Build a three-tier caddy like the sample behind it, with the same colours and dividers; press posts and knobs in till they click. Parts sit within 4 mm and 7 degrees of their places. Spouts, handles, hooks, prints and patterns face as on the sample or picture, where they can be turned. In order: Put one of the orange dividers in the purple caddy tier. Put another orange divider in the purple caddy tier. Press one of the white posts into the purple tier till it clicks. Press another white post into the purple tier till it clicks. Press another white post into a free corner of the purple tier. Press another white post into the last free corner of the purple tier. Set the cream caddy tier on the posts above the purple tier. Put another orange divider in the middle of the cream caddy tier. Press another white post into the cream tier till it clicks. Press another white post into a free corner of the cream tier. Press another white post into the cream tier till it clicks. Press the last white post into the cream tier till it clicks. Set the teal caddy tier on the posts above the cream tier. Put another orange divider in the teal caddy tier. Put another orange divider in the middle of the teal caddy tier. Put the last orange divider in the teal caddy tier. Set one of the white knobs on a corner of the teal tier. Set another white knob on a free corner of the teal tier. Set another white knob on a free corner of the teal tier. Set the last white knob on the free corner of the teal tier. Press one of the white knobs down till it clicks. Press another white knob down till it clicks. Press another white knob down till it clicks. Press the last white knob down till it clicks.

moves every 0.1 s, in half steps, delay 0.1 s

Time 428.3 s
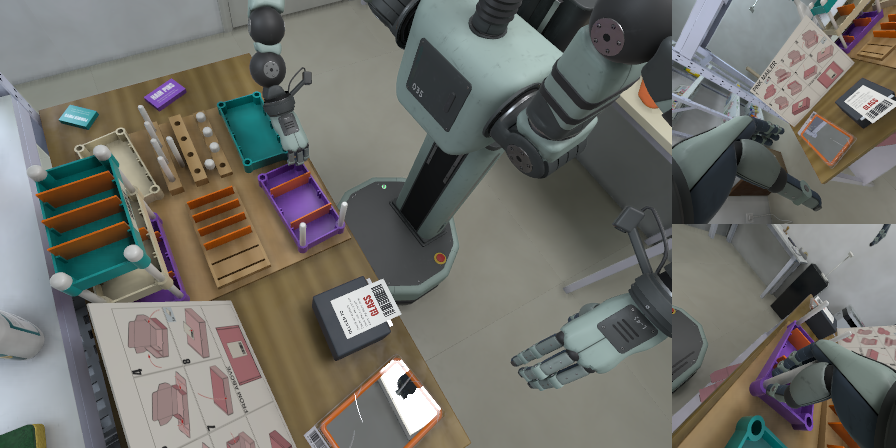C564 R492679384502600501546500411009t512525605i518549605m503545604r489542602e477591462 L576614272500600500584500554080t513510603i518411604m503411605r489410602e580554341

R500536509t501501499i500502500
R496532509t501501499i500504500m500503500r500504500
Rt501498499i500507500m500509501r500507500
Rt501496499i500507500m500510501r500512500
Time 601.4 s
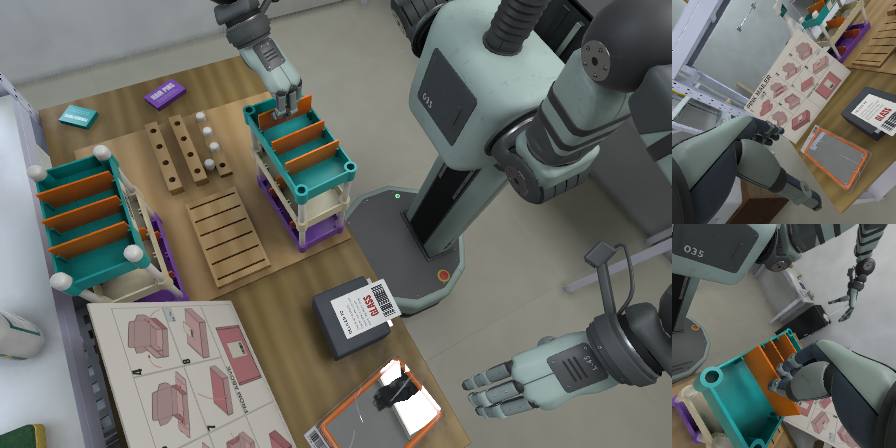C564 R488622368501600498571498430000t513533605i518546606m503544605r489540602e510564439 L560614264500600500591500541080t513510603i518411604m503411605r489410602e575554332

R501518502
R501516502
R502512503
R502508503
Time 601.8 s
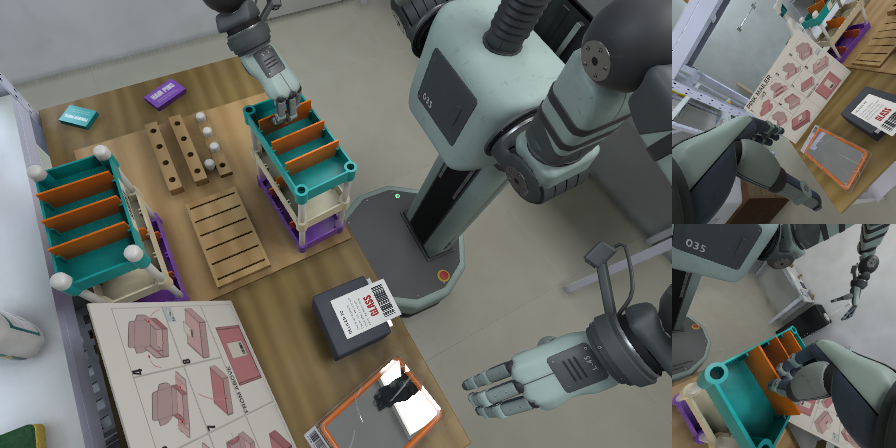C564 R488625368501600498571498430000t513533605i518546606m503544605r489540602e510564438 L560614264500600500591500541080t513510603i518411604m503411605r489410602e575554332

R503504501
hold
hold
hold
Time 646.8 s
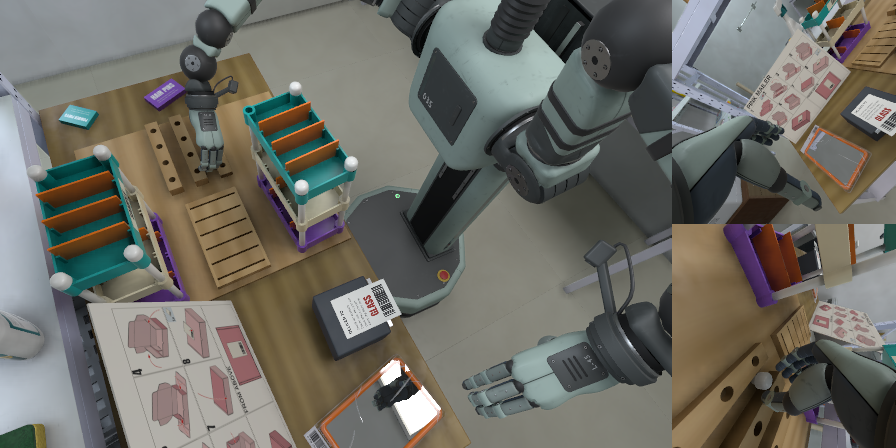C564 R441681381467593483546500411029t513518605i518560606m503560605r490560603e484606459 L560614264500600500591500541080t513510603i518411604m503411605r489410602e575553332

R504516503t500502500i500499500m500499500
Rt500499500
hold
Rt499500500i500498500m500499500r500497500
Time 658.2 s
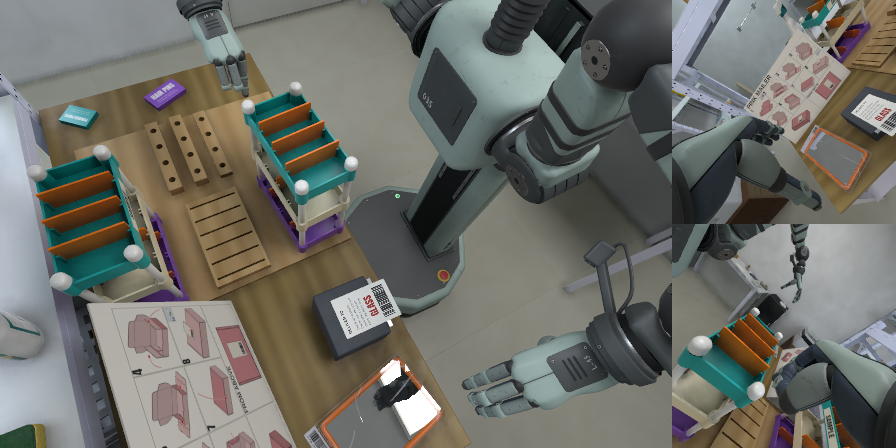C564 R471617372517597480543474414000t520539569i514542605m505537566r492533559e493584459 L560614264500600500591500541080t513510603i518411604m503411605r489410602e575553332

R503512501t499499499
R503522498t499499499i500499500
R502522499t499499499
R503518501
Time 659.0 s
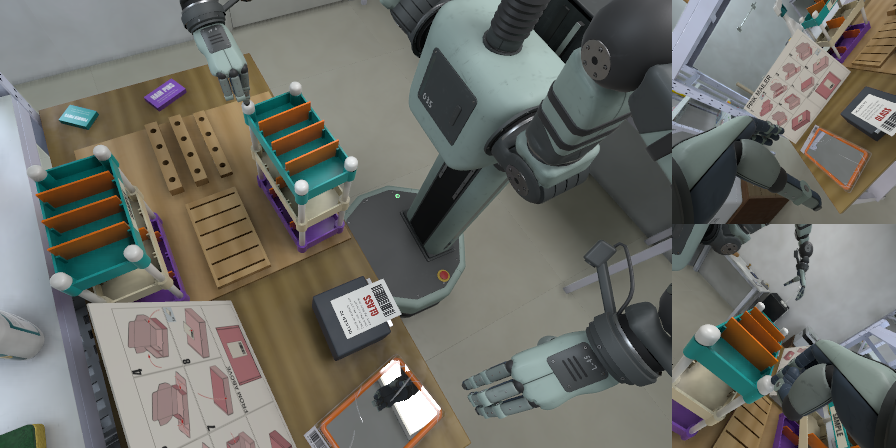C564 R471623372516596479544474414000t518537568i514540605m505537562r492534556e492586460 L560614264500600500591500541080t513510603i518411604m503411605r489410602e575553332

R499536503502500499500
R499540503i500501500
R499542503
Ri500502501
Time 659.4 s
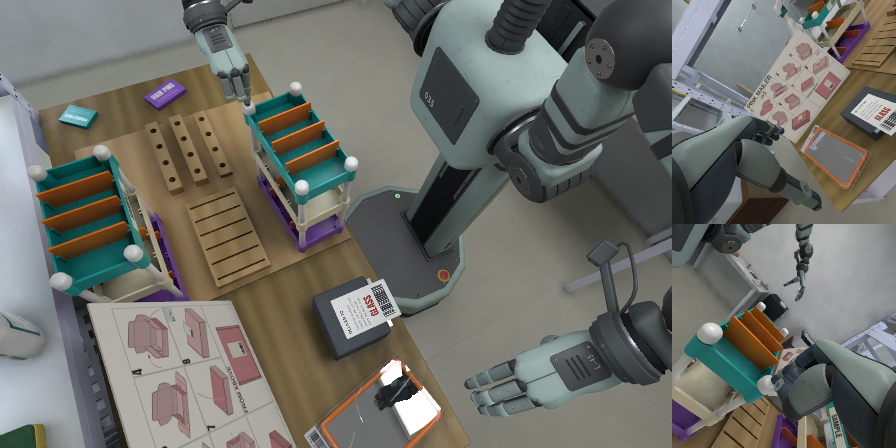C564 R471623372515596477544473414000t518537568i514540604m505537562r492534556e492587460 L561614264500600500591500541080t513510603i518411604m503411605r489410602e575553331

Ri500502501
hold
hold
hold
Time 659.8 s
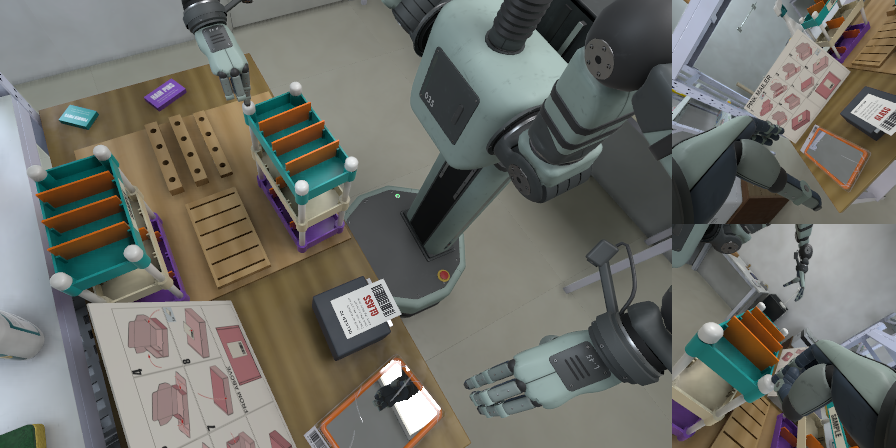C564 R471623372516596477544472414000t518537568i514542605m505537562r492534556e492587461 L561614264500600500591500541080t513510603i518411604m503411605r489410602e575553331

Ri500499500
hold
R500542500
Ri500499499
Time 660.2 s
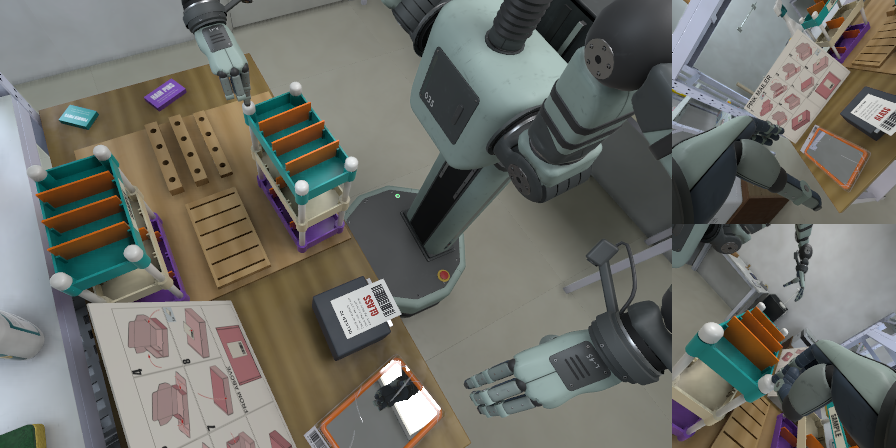C564 R471623372516596477544472415000t518537568i514542605m505537562r492534556e492587461 L561614264500600500591500541080t513510603i518411604m503411605r489410602e575553331

Ri500498499
Ri500497499
R500536500i500501500
R500526500i499500500
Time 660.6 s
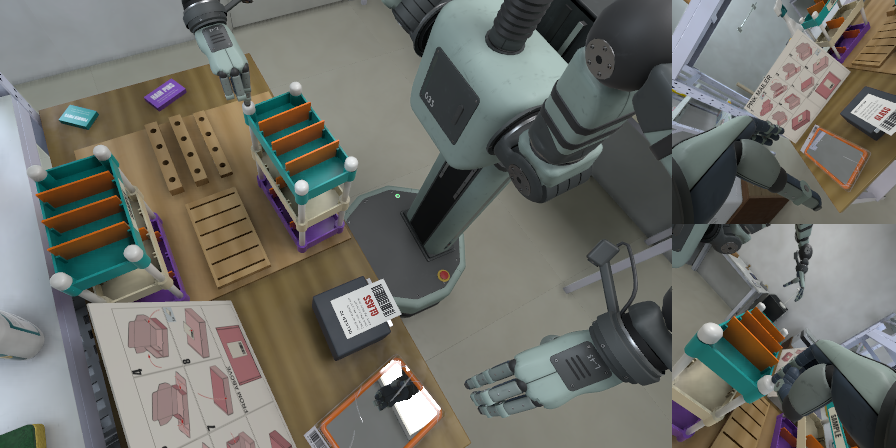C564 R471622372516596477544472415000t518537568i514541605m505537562r492534556e492587460 L561614264500600500591500541080t513510603i518411604m503411605r489410602e575553331

R500508500i500498499
R503482501i499500500
R512466505i500499500
R532464516i500498500e509494520
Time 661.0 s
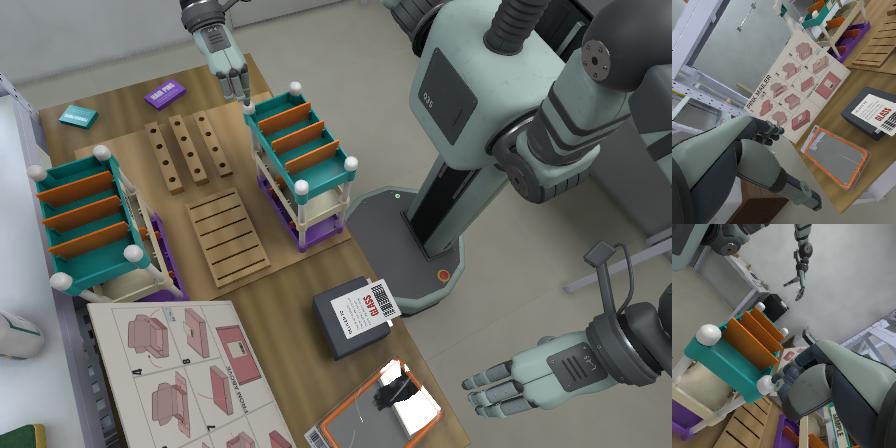C564 R471621372517596480543474414000t518537568i514541605m505537562r492534556e493585460 L560614264500600500591500541080t513510603i518411604m503411605r489410602e575554331

R554476531i500498500
R572486547i500499500
R576490549
R567496542
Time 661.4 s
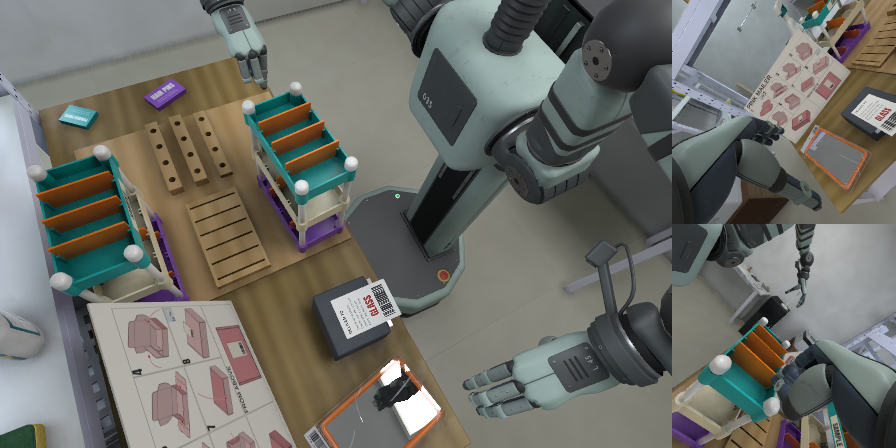C564 R482616379516597480543474414000t518537568i515540604m505537562r492534556e497586472 L560614264500600500591500541080t513510603i518411604m503411605r489410602e576553332

R549504530
R527514515
R512518505
R504512503
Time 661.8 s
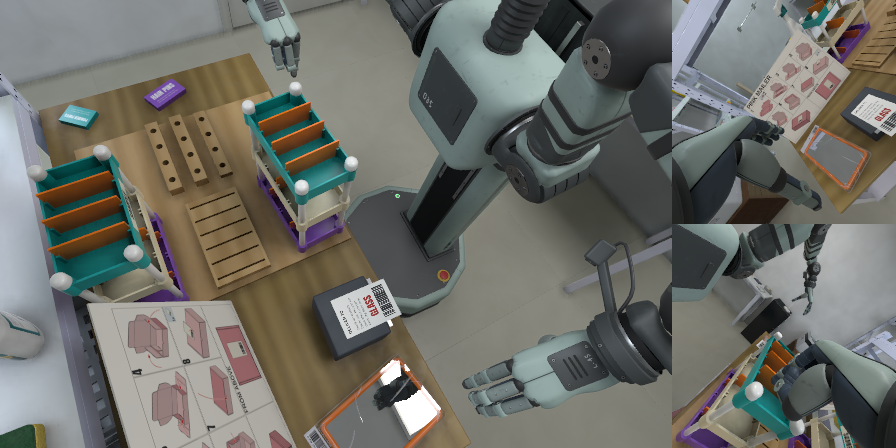C564 R491618384516597480543475414000t518537568i514540605m505537562r492534556e499589478 L560614264500600500591500541080t513510603i518411604m503411605r489410602e575553332

hold
hold
hold
hold
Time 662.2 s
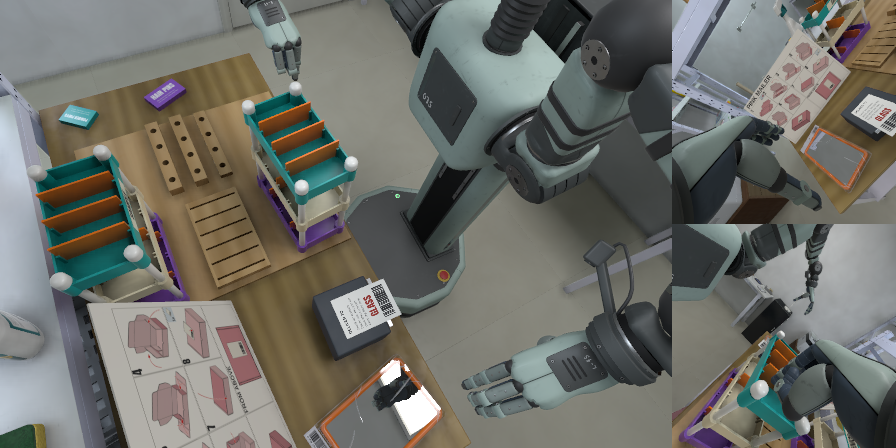C564 R491619384516597480543474414000t518537568i514540605m505537562r492534556e499589478 L560614264500600500591500541080t513510603i518411604m503411605r489410602e575553332

hold
hold
R502510499
R502520499
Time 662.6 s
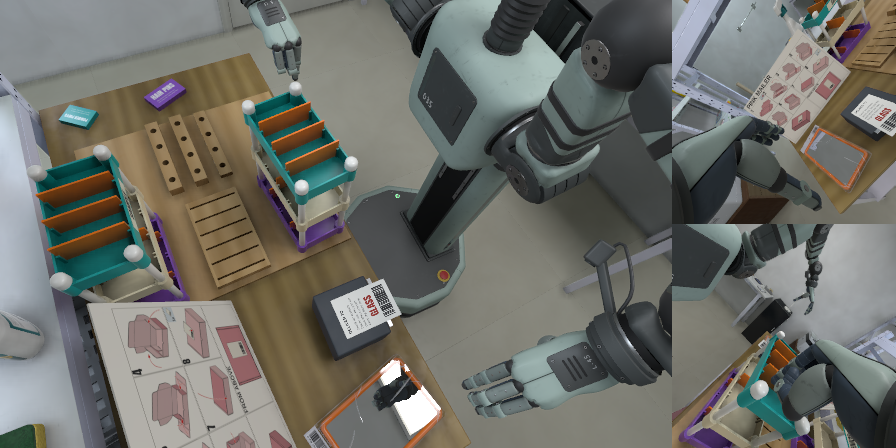C564 R491619384516597480543475414000t518537568i514540605m505537562r492534556e499589478 L560614264500600500591500541080t513510603i518411604m503411605r489410602e575553332

R501524502
R501522502
R501522502
R499528503
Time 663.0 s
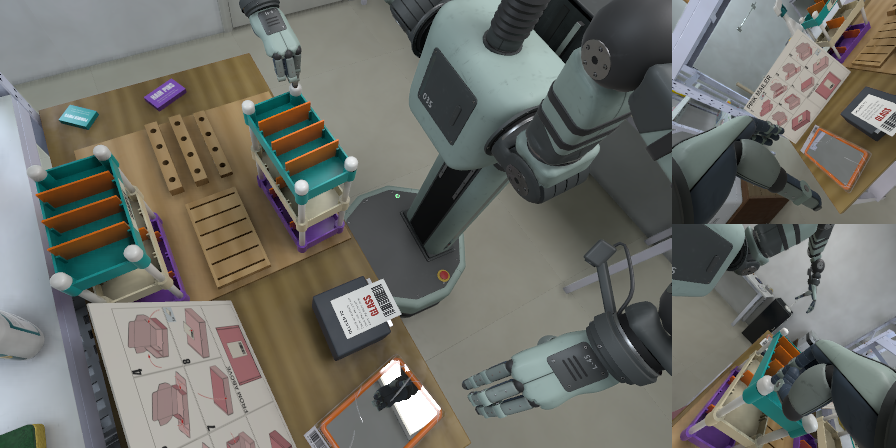C564 R491623384516596479544474414000t518537568i514540605m505537562r492534556e498590479 L560614264500600500591500541080t513510603i518411604m503411605r489410602e575553332

R499534503
R497538504
R497540504
hold
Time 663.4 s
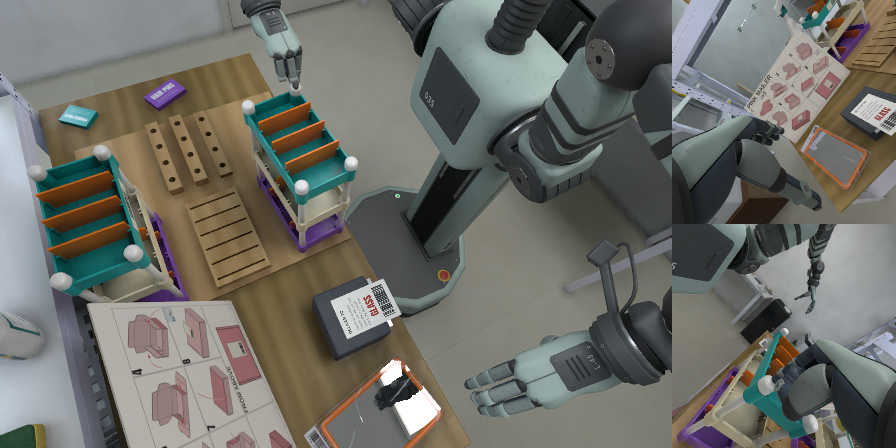C564 R491623384515596477544473414000t518537568i514542605m505537562r492534556e498591479 L561614264500600500591500541080t513510603i518411604m503411605r489410602e575553331

Ri501497499
Ri501496499
hold
Ri501495498
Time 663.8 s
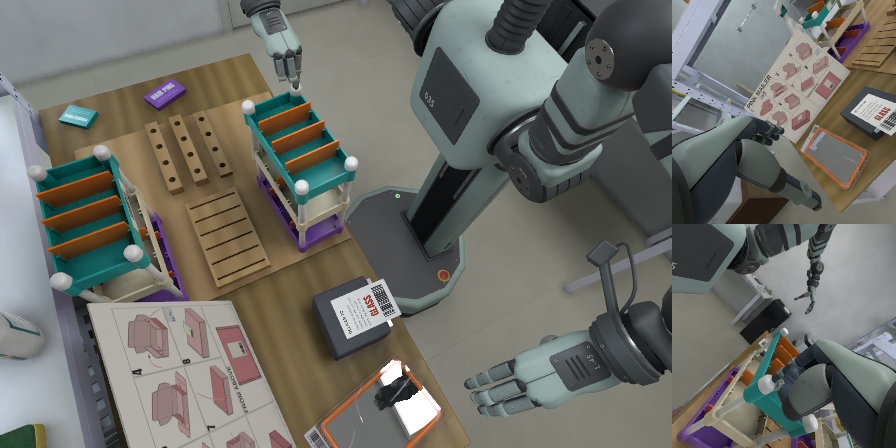C564 R491623384515596477544472414000t518537568i514543605m505537562r492534556e498591480 L561614264500600500591500541080t513510603i518411604m503411605r489410602e575554331

R498538501
Ri500495498
hold
Ri501494498
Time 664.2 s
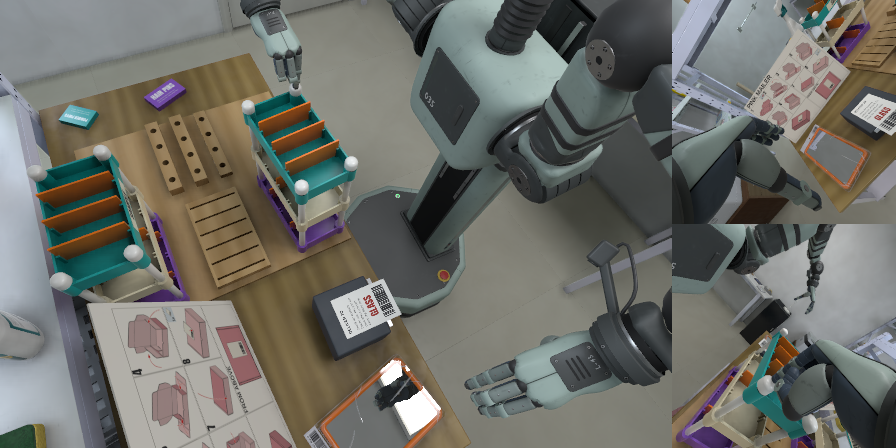C564 R491623384515596477544473415000t518537568i514542605m505537562r492534556e498591479 L561614264500600500591500541080t513510603i518411604m503411605r489410602e575554331

Ri501494498
hold
R497536504
R499526503i501494498
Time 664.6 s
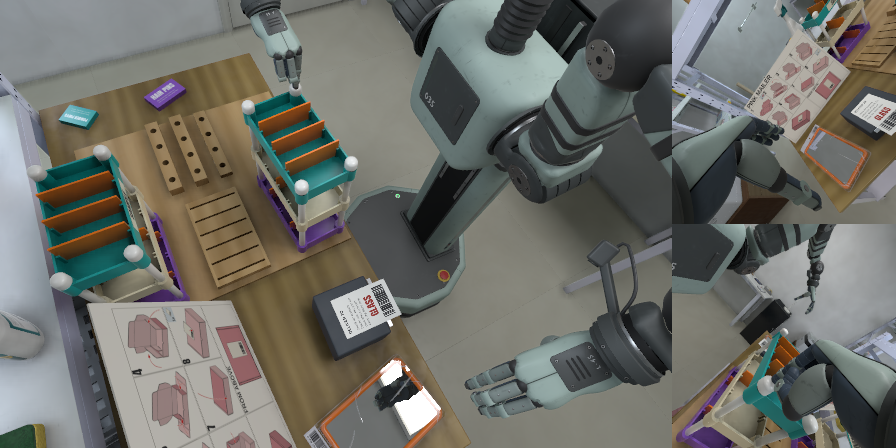C564 R491623384515596477544473414000t518537568i514541605m505537562r492534556e498591479 L561614264500600500591500541080t513510603i518411604m503411605r489410602e575554331

R499512503
R500488500
R502470495i501494498
R505466481i500497499
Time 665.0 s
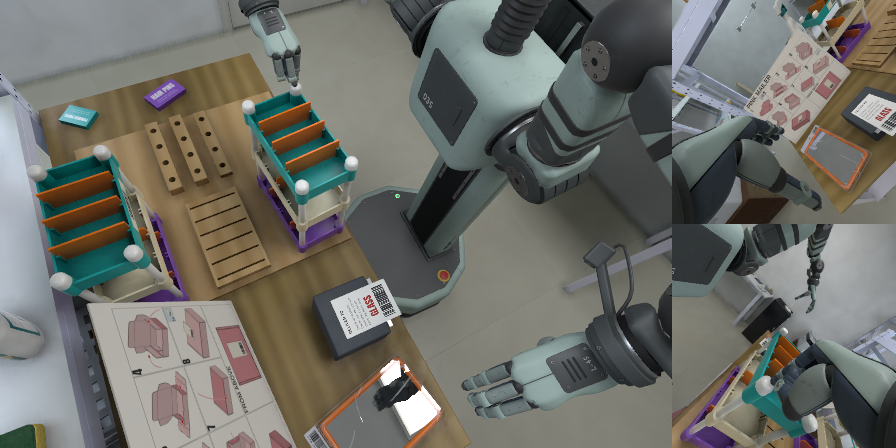C564 R490620383517596480543474414000t518537568i515537603m505537562r492534556e499589478 L560614264500600500591500541080t513510603i518411604m503411605r489410602e575554331

R510476465i500501500
R510488437
R509494414e473488428
R509496401
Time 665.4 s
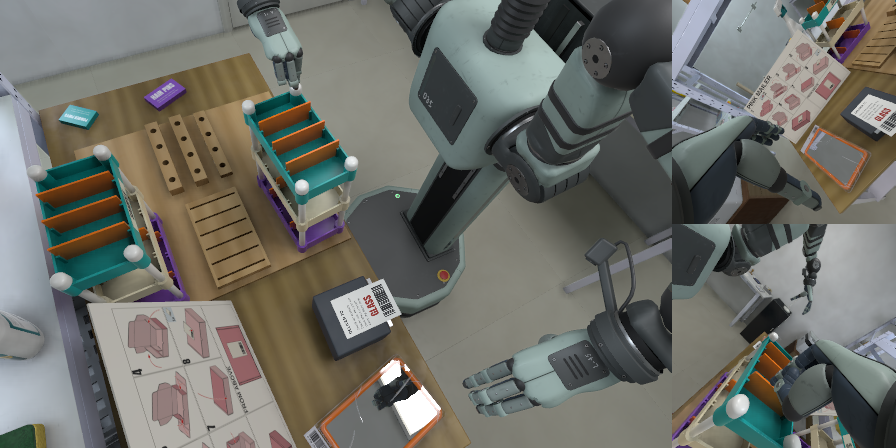C564 R492617369517597480544475414000t518536568i515537603m505537562r492534556e495586468 L560614264500600500591500541080t513510603i518411604m503411605r489410602e575554332

R511496397
R513496396
R512496399
R511494402
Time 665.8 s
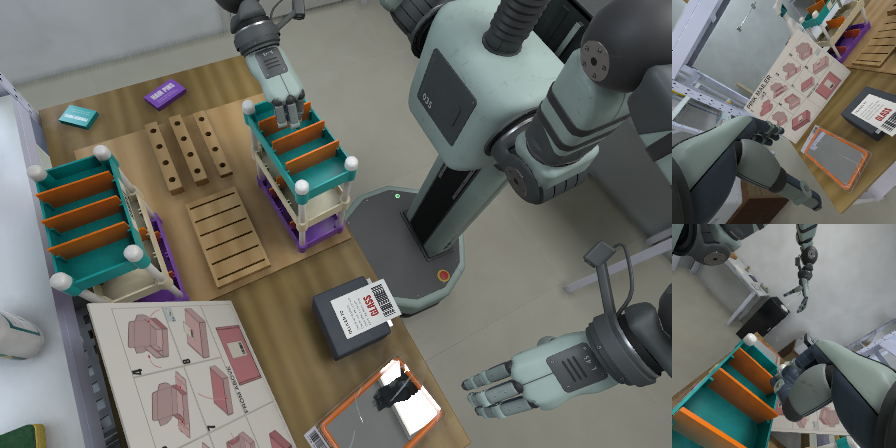C564 R494616349517597480544475414000t518536568i515537603m505537562r492534556e492583448 L560614264500600500591500541080t513510603i518411604m503411605r489410602e576554332

R511496409
R509502426
R507508450
R505514476
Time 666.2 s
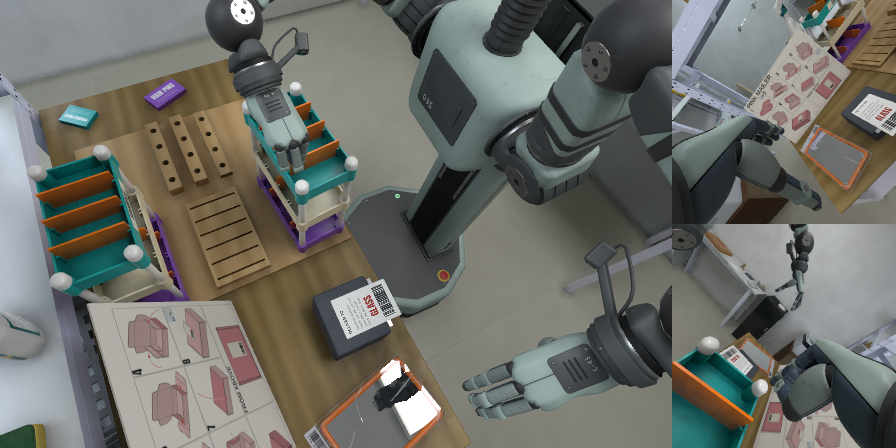C564 R496617332517597480544475414000t518536568i515537603m505537562r492534556e493582432 L560614263500600500591500541080t513510603i518411604m503411605r489410602e576554332

R503516494
R501510502
hold
hold
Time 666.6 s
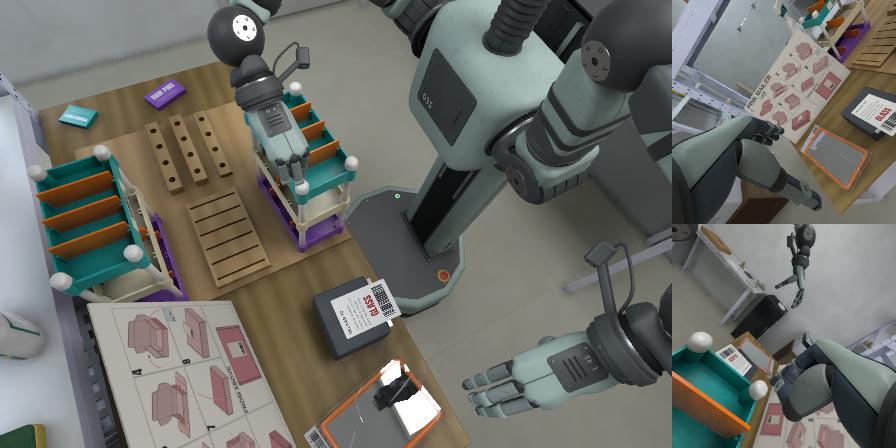C564 R496619331517596480543474414000t518536568i515537603m505537562r492534556e493583431 L560614264500600500591500541080t513510603i518411604m503411605r489410602e576554332

hold
hold
R500500504
hold
hold
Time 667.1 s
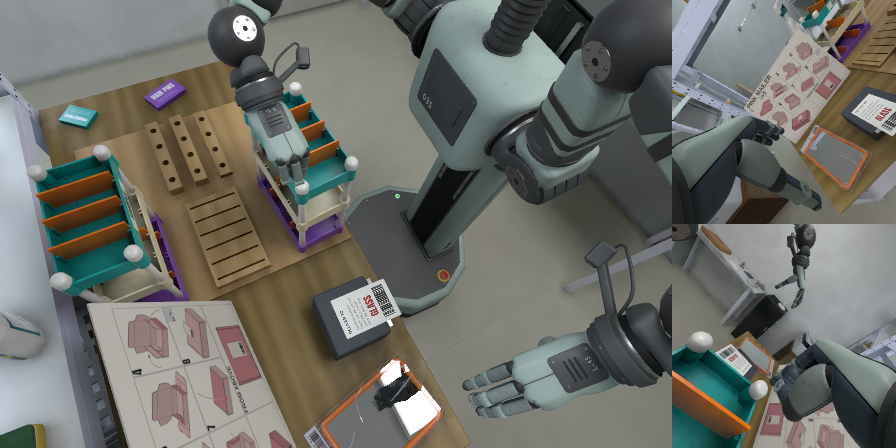C564 R496619331517596480543474414000t518536568i515537603m505537562r492534556e493583431 L560614264500600500591500541080t513510603i518411604m503411605r489410602e576554332

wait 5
R501508506
R502516508
R502520508
R501520506
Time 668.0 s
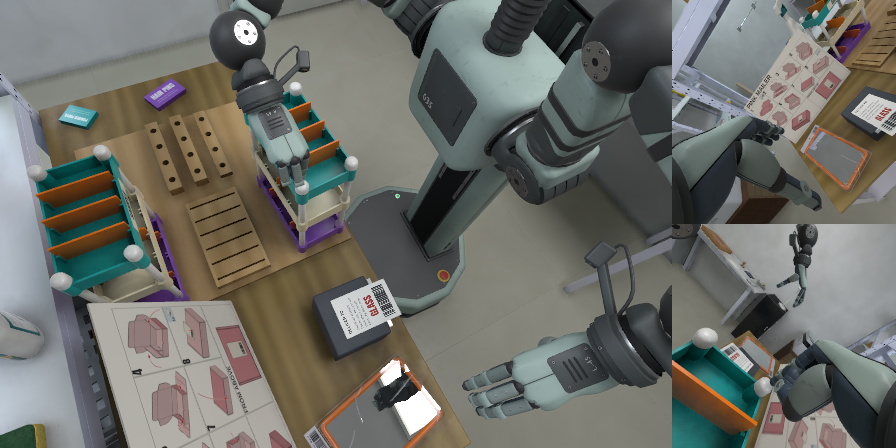C564 R496622332517596480543474414000t518536568i515537603m505537562r492534556e492584432 L560614264500600500591500541080t513510603i518411604m503411605r489410602e576554332

R501522506
R498526505e489518501
R498532505
R498538505
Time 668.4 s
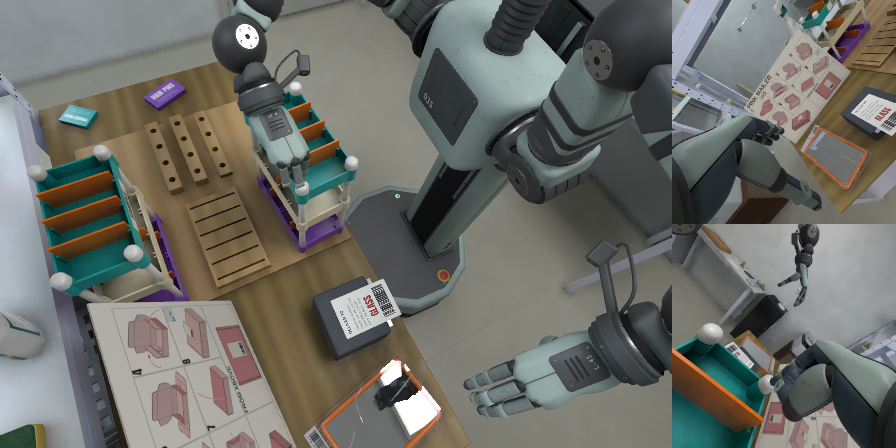C564 R496623333516596477544472414000t518536568i515538604m505537562r492534556e491586433 L561614264500600500591500541080t513510603i518411604m503411605r489410602e575554332

R498540505i500501501
hold
Ri499502501
Ri499503501
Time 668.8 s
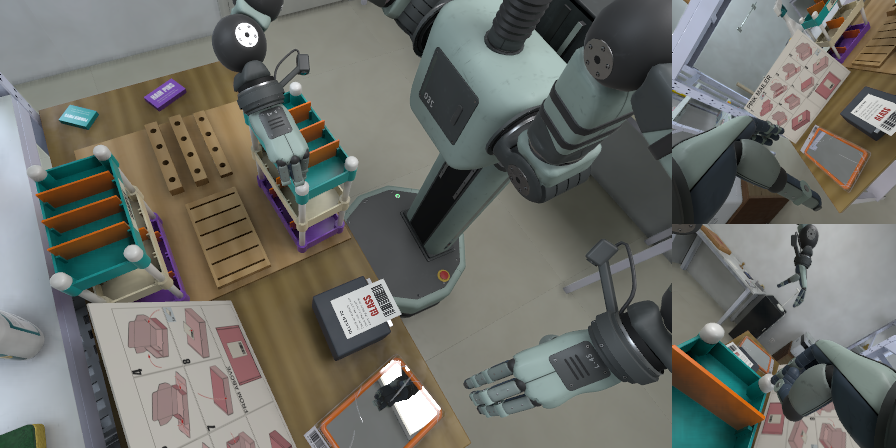C564 R496623333517596477544472415000t518537568i515540605m505537562r492534556e490586434 L560614264500600500591500541080t513510603i518411604m503411605r489410602e575554331

hold
hold
hold
hold
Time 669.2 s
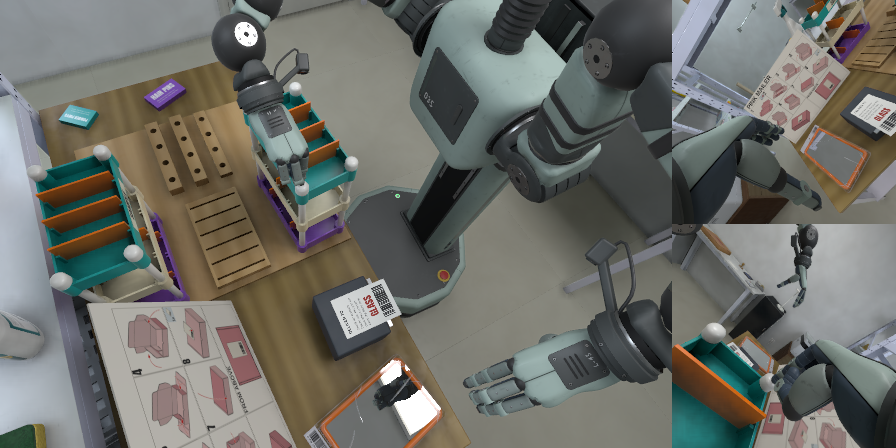C564 R496623333517596476544471415000t518537568i514542605m505537562r492534556e490586434 L560614264500600500591500541080t513510603i518411604m503411605r489410602e575554331

hold
R501528497
R503514496
R504492495i500500499
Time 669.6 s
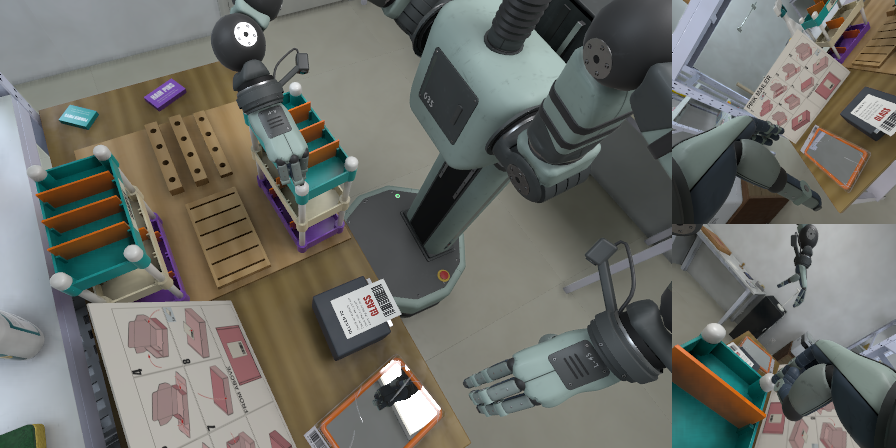C564 R496622333517596479543473414000t518537568i514541605m505537562r492534556e491586433 L560614264500600500591500541080t513510603i518411604m503411605r489410602e575554331

R508470498
R525462511
R545472527i500498500
R566482543i500499501
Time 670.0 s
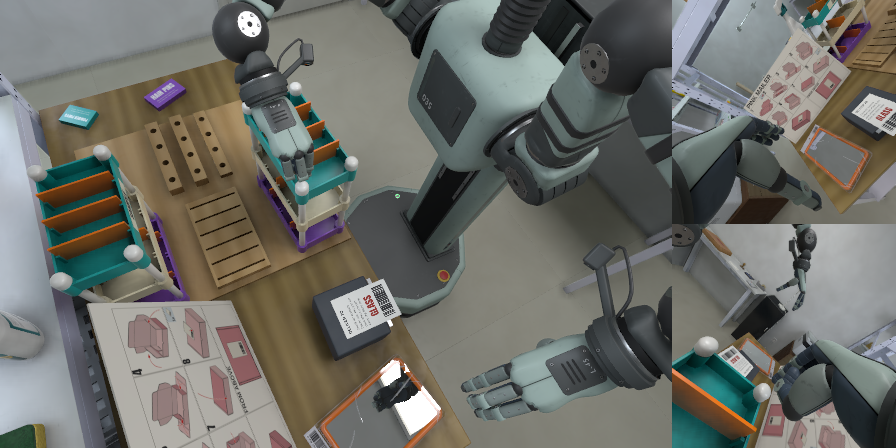C564 R502617336517596480543474414000t518537568i514541605m505537562r492534556e493582435 L560614263500600500591500541080t513510603i518411604m503411605r489410602e576554332

R577488551
R570494548e498500545
R555500536
R533512523
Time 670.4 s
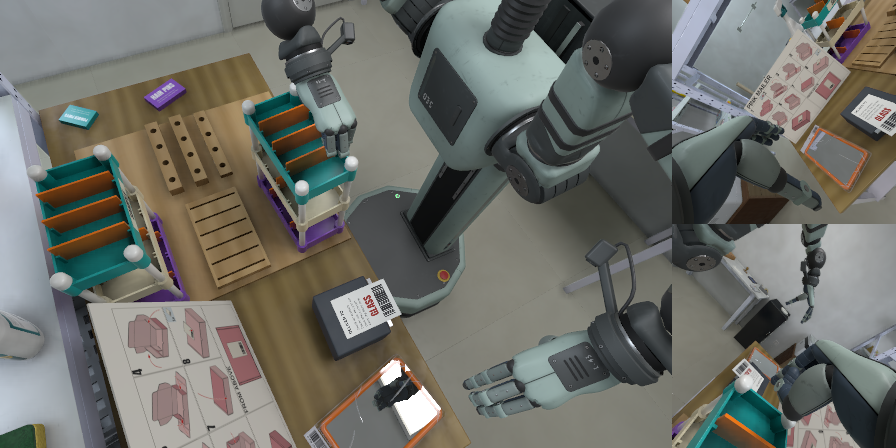C564 R514616344516596479543474414000t518537568i515539604m505537562r492534556e493581445 L560614264500600500591500541080t513510603i518411604m503411605r489410602e575553332

R518518511
R507514505
hold
hold
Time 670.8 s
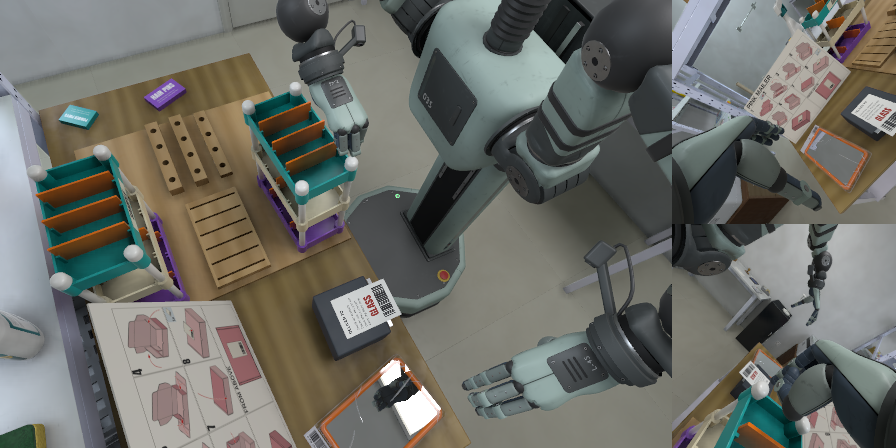C564 R516619345517596480543474414000t518537568i515539604m505537562r492534556e492582446 L560614264500600500591500541080t513510603i518411604m503411605r489410602e575553332

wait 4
R500510500
R497520499
R497524499
R499520503
